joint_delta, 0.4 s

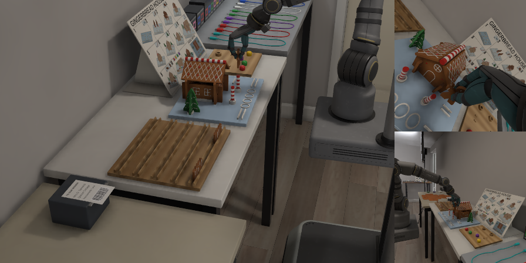R joints -65 -26 -71 121 -30 33 6, 453 -75 983, 0 1 -100, 100 4 0, 2, tips 13 32 105, 18 46 106, 4 47 105. Torso joints 488. Base. Camera 104 1679 1734, 24 -83 -51, -96 -26 -2

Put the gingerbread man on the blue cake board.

R356475287466483444433498t501507498i500494498m500498499
